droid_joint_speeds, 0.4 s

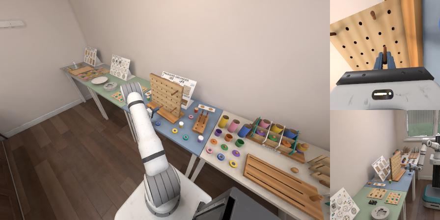R joints 27 60 104 -110 81 88, 493 -449 131, -8 -99 -6, 24 4 -97, 11. Torso joints 553. Base. Head -51 42. Camera -23 85 790, 47 -57 -67, -78 -63 0

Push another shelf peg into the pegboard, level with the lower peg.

[0.09, 0.08, -0.14, -0.13, 0.03, 0.01, 1.00, 0.000, 0.000, 0.000, 0.000, 0.00, 0.00]
